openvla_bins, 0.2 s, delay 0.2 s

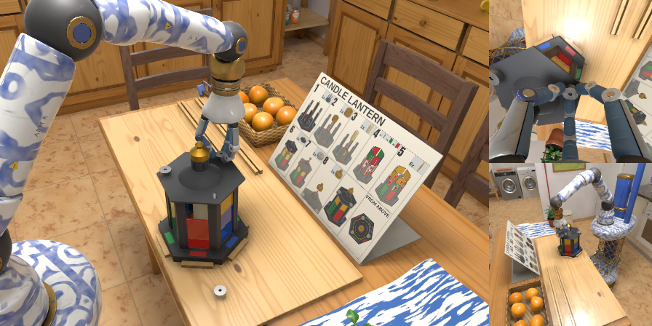R -52 -23 943, -9 84 54, 99 1 14, 19, tips 0 -18 146, 14 9 145, -16 7 146. Base. Camera 763, 3 -79 -61

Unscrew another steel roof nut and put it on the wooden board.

127 128 128 134 58 85 7 128 128 128 128 128 128 128 128 128 128 128 128
